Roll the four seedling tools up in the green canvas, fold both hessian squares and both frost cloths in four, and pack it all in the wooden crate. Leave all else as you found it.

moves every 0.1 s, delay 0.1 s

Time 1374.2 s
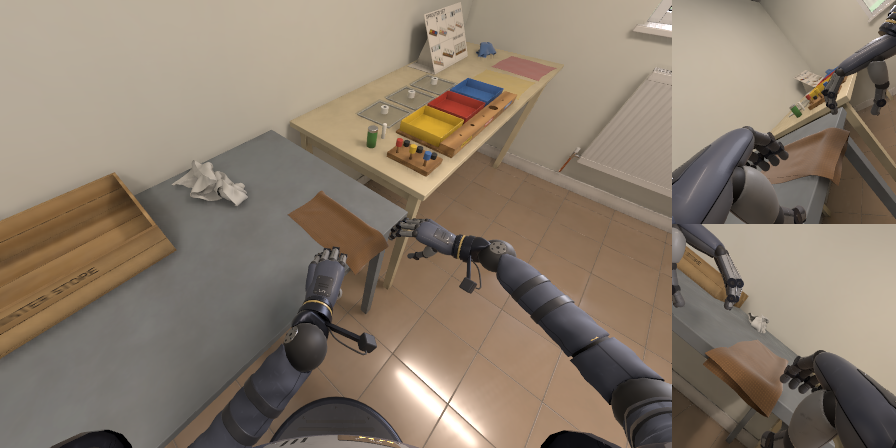C550 R545646360449580533433440544063t515508625i521586625m504586625r487587621l473588609e608611262 L504641334511580559484560421059t515490624i521417625m504416625r487416622l472414609e437631232 E500550

R486509515505500507500r500503500 L513525512507496498500m500501500e506502516
R486510513504500506500t500497500i500503500m500503500r500503500l499504499 L512522513507496498500e510501513
R486509512504500505500 L510515513505497499500
R486509510503500504500t500498500 L506509512503499500500
R486509509m500501500 L503504513503500499500
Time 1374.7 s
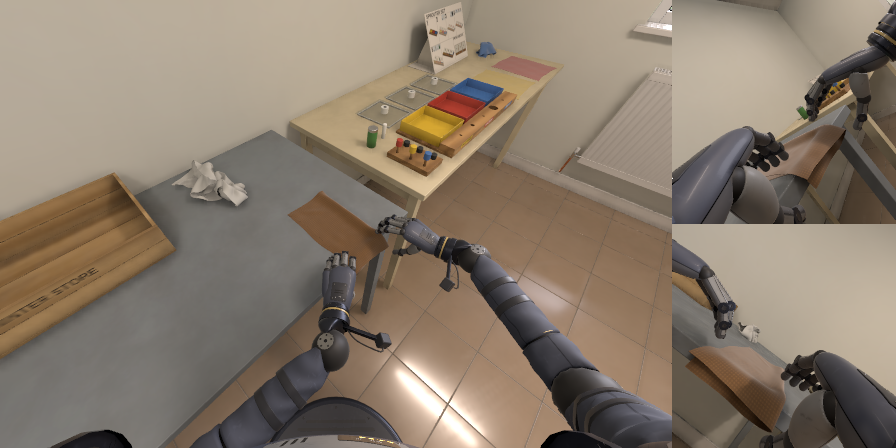C550 R538651367441571538441429538071t515504625i521590625m504590625r487591621l472592608e596617267 L509652341508573568491568427057t515489624i521417625m504417625r487417622l473415609e441632238 E500550

R486509509501500501500i500501500r500501500l500501500 L502501513503500499500
R486509509502500502500 L502500513502500500500
R489507507i500499500m500499500r500499500l500499500 L503501512501500500500t500499500i500501500m500501500l500501500
R493503503t500507500i500495500m500498500r500493500l500495501 L505500511501500500500
R497499500500500501500t500503500m500495500r500495500l500497501 L506499509501500500500t500497500i500502500r500501500
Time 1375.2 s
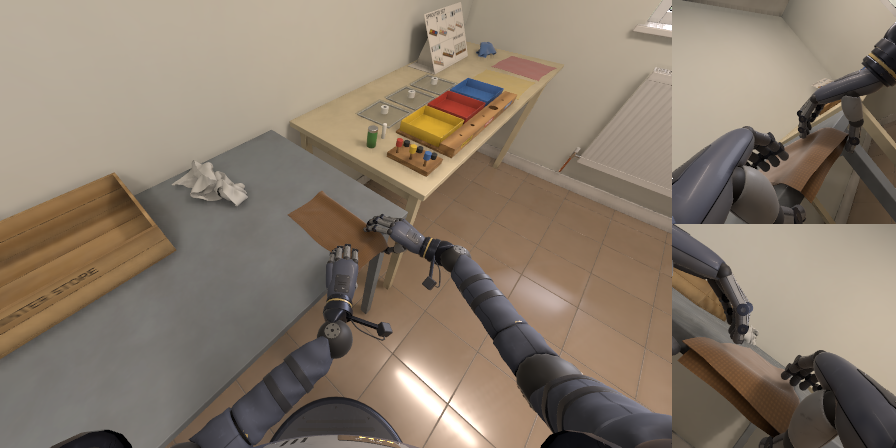C550 R530656372438567540443426536072t515503625i521590625m504591625r487591621l473590609e587620272 L512653348509570571491571431056t515489624i521418625m504418625r487417622l473415609e445632244 E500550

R500496498t500503500 L507499507t500499500i500501500
R501495497t500503500i500496500m500495500r500497500l499500499 L508499507t500497500i500501500m500501500r500507500l500506500
R501495497l500500499 L508500507t500499500r500501500l500501500
R501495497t500503500i500495500m500495500r500495500l500500499 L507500507t500498500i500501500r500504500l500504500
R501496497t500503500i500496500m500496500r500496500l499502499 L506499505t500492500i500505500m500502500r500504500l500503500
